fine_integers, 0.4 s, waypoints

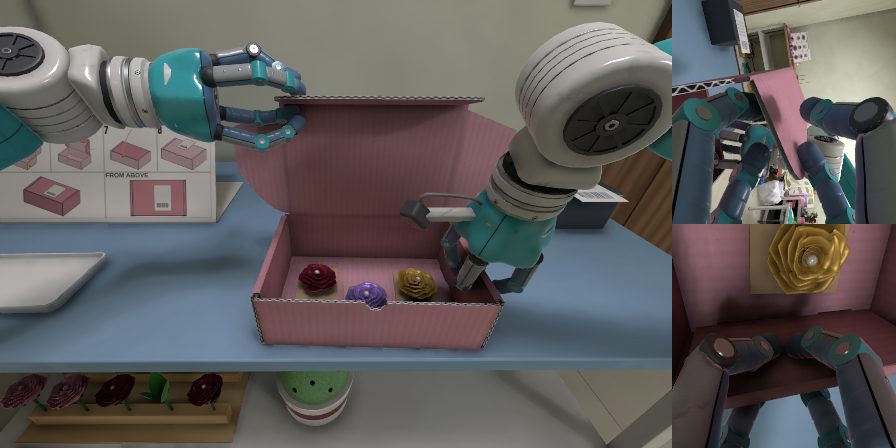R 419 -161 55, 27 -1 -96, 67 -72 19, 11, tips 0 -11 123, 11 0 122, 0 13 123, -13 0 122. L 492 47 239, 28 -96 -8, 56 9 82, 32, tips 0 23 123, 25 0 124, 0 -23 123, -21 0 122. Base. Head 0 32. Camera 166 0 287, 85 0 -53, 0 -100 0
41911,-16119,5538,27866,11310,3746,1080,0,-1117,12288,1144,0,12230,0,1303,12271,-1282,0,12203,49186,4731,23924,14988,7043,-2423,3191,0,2266,12304,2506,0,12390,0,-2265,12315,-2087,0,12237,0,0,0,-9,5570

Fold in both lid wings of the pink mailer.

41900,-16145,5703,27840,11388,3744,39,0,-1222,12289,1249,0,12233,0,1406,12272,-1395,0,12208,50738,5055,26243,14128,13786,-6921,3204,0,2260,12306,2383,0,12301,0,-2296,12326,-1933,0,12222,-1,-1,7,-3,5571
